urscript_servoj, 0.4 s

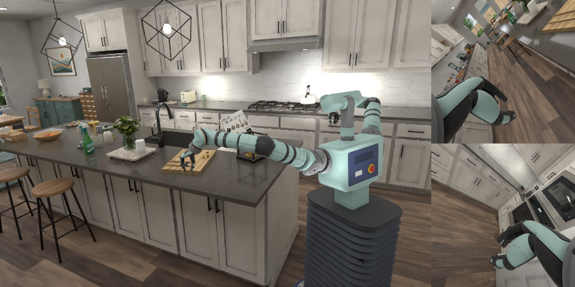R joints 125 82 -111 88 132 -132 161, 492 -461 252, 1 0 -100, -5 -100 0, 26, tips 13 19 105, 20 59 106, 6 58 105. L joints 36 121 -44 67 129 -65 33, 368 735 243, 0 0 -100, -72 -69 0, 13, tips 13 -21 104, 13 -58 106, 6 -37 62. Torso joints 254. Base. Camera -831 1201 786, 84 -44 -31, -48 -87 -6
servoj([2.1831, 1.4242, -1.9392, 1.5295, 2.3048, -2.3046, 2.8145]) # right
rq_move(171) # right
set_thumb([0.013, 0.019, 0.105]) # right
set_index([0.020, 0.059, 0.106]) # right
set_middle([0.006, 0.058, 0.105]) # right
servoj([0.6265, 2.1071, -0.7676, 1.1666, 2.2569, -1.1299, 0.5700]) # left
rq_move(213) # left
set_thumb([0.013, -0.021, 0.104]) # left
set_index([0.013, -0.058, 0.106]) # left
set_middle([0.006, -0.037, 0.062]) # left
set_torso([0.254])
set_base([0.000, 0.000, 0.0000])

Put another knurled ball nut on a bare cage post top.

servoj([2.1820, 1.4228, -1.9392, 1.5261, 2.3045, -2.3045, 2.8126]) # right
set_thumb([0.012, 0.019, 0.104]) # right
set_middle([0.006, 0.059, 0.105]) # right
servoj([0.6267, 2.1056, -0.7637, 1.1657, 2.2549, -1.1335, 0.5722]) # left
rq_move(214) # left
set_index([0.014, -0.057, 0.106]) # left
set_base([0.020, 0.011, -0.1125])
